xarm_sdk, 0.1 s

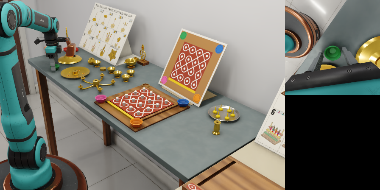R 334 407 23, 0 0 -100, 50 87 0, 63. Camera -83 -1249 703, 45 76 -46, 86 -51 0
arm.set_servo_cartesian([334.2, 406.7, 23.4, -179.8, 0.0, 150.2])
arm.set_gripper_position(483)

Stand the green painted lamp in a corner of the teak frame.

arm.set_servo_cartesian([333.6, 406.7, 23.4, -180.1, 0.0, 150.2])
arm.set_gripper_position(323)
